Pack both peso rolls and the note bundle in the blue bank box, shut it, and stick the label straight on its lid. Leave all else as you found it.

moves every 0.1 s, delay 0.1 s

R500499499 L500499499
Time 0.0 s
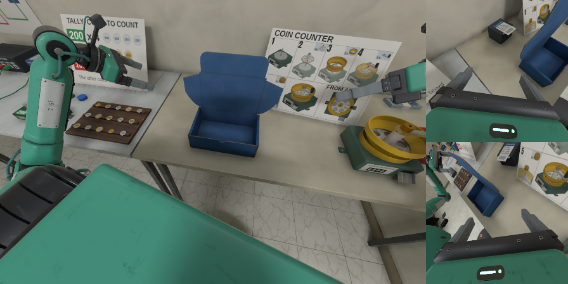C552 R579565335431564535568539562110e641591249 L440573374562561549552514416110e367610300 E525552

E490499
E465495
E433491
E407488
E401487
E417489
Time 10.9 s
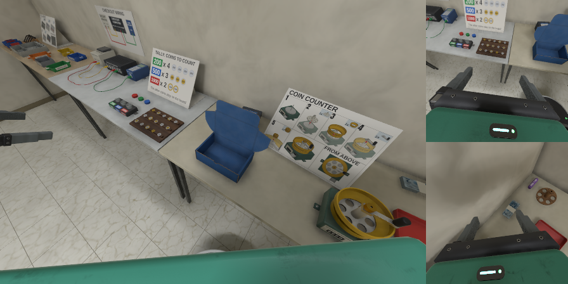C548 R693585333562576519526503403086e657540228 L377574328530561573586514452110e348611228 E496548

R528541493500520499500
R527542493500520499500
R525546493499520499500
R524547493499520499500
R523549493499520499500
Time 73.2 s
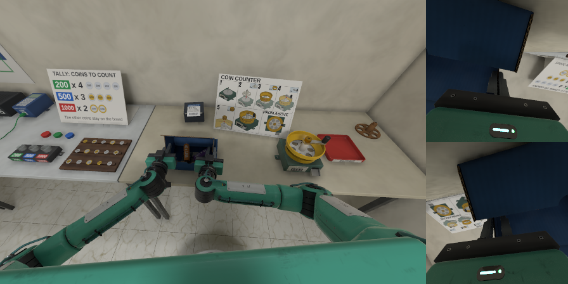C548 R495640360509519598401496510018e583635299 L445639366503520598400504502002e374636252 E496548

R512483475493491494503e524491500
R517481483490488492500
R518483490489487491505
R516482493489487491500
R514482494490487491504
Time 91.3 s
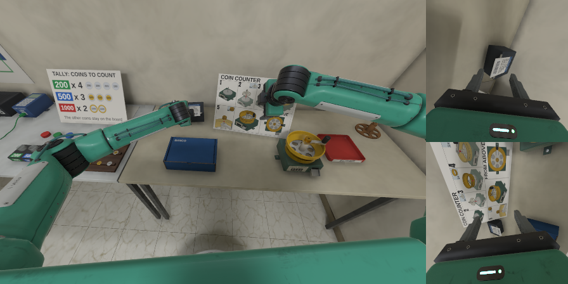C548 R544595377498577564501564423077e632559306 L462631414497564577487423563060e393592312 E496548

L506504508500502505500
L501501502
hold
hold
hold
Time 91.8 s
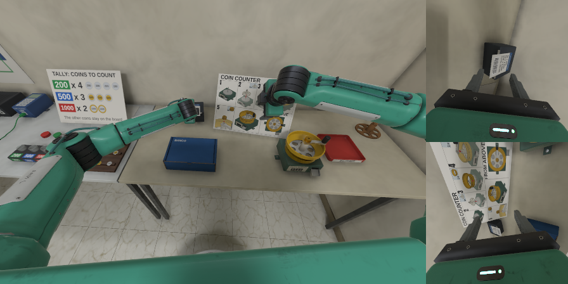C548 R544595376498577564501564423077e632559306 L466633419494564576497423564060e399591316 E496548

hold
R499499499
L498499499
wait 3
L498497503500499500500
L497496507500498500500
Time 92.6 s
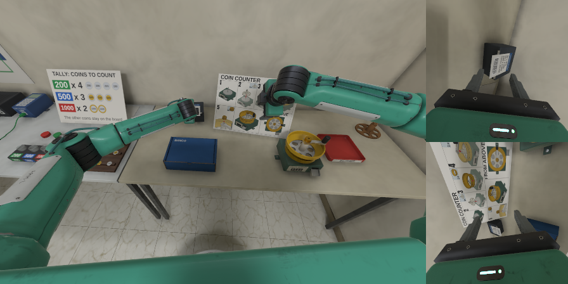C548 R544595377498577564501564423077e632559306 L465633419494564576496423564060e399591316 E496548

L501502513
R499499499 L505509516
L505512516
L502511514
L500510511
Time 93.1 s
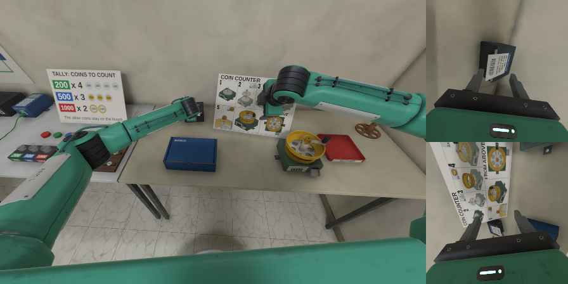C548 R544595377498577564501564423077e631559306 L466635426492565576495424564060e406592318 E496548

L499508509
L499504505
L499501502
L499499499
L499499498500500500460
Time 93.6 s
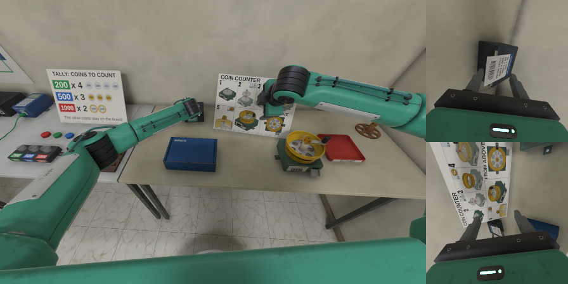C548 R544595376498577564501564423077e631559306 L466639430492564576495424564060e410593319 E496548

L499499499500500500460
L499499499500500500460
L499496502501500500462
hold
L500499499
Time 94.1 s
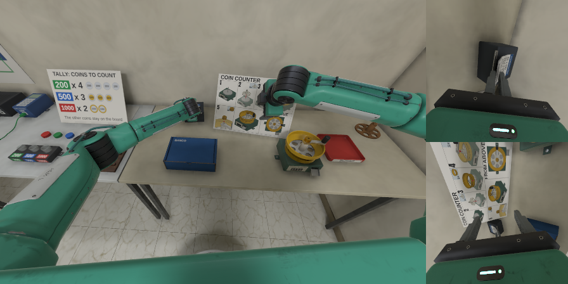C548 R544595377498577564501564423077e631559306 L466639431492565576495424564000e410593319 E496548

hold
hold
hold
hold
L500494498
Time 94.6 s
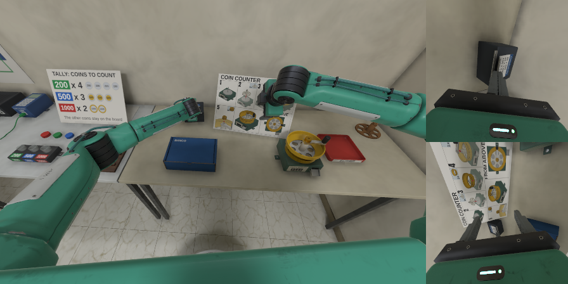C548 R544595376498577564501564423077e631559306 L466639431492564576495423564000e410593319 E496548

L500488498
L500483498e499490503
L498480498
L498476498
L499472497
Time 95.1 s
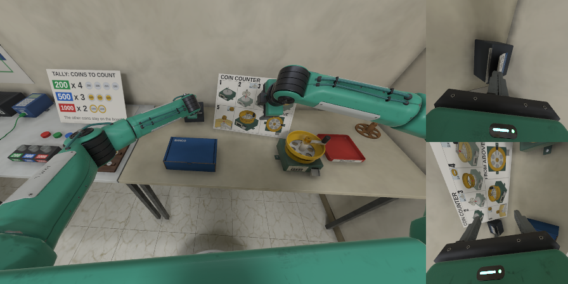C548 R544595376498577564501564423077e631559306 L466634430492564576495423564000e409589320 E496548

L499465493
L499464486
L500477470499501502500
L500494454499503504500e475498492
L500504445498504504500e471502488
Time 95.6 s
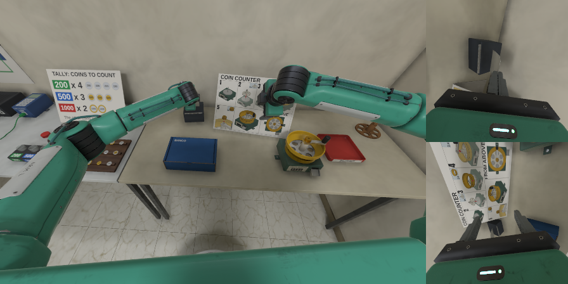C548 R544595376497577564501564423077e631559306 L467619424492565576496424565000e402584319 E496548

L500505444498504504500e475504488
L502505443499504503500e477505488
L503505444499504502500
L504504444499504500500
L505501444500504498500
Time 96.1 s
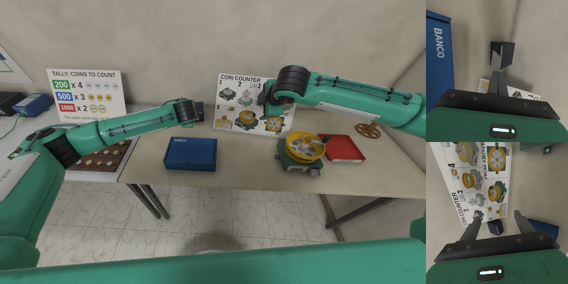C548 R544595377498577564501564423077e631559306 L468620396494566575506425566000e389585313 E496548

L505500444500503496500
L504499445500503496500
L503498455501502496500e488505490
L503499467501502496500
L501500482
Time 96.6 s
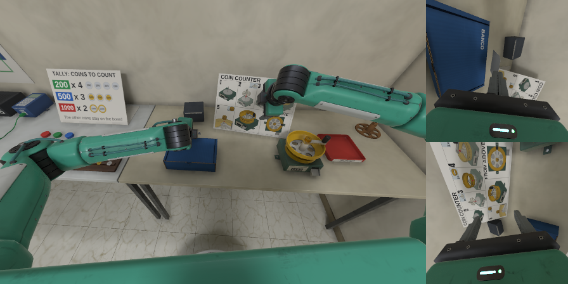C548 R544595377498577564502564423077e632559306 L471620369502565576506424565000e380589307 E496548

L500500493
hold
hold
L500506498
L499512497500499500500
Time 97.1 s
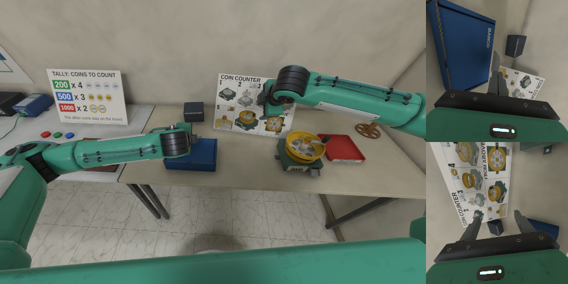C548 R544595377498577564501564423077e631559306 L471621364504565576505424564000e379590305 E496548

L499515494
L499514492500499500500
L499513490
L499514488
L499515487
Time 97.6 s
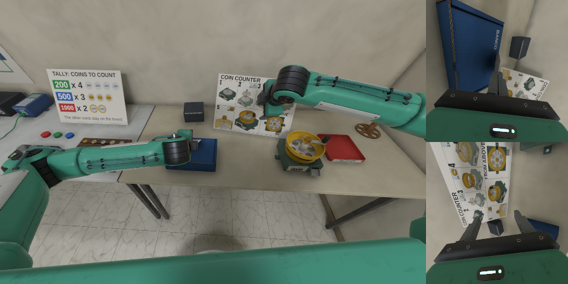C548 R544595377498577564501564423077e631559306 L471628362503565576504424565000e379594304 E496548

L499515488
L499515490
L499516492
L499516493
L499514494500500500512
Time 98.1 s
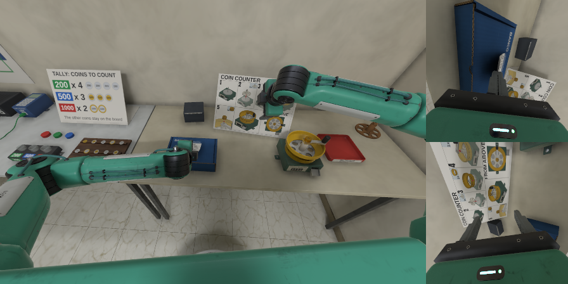C548 R544595377498577564501564423077e631559306 L471636357502565576504424565000e378599301 E496548

L499508495
L499503497
hold
hold
hold
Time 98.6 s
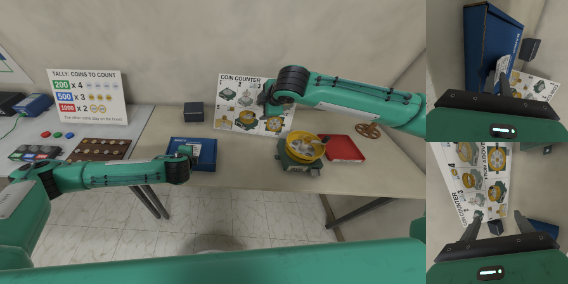C548 R544595377498577564501564423077e631559306 L471641355502565576504424565012e378602299 E496548

L499498491e498498500
L499498482500500500503e497500498
L498496477e496501496
L498494479500500500485e497501497
L499489494
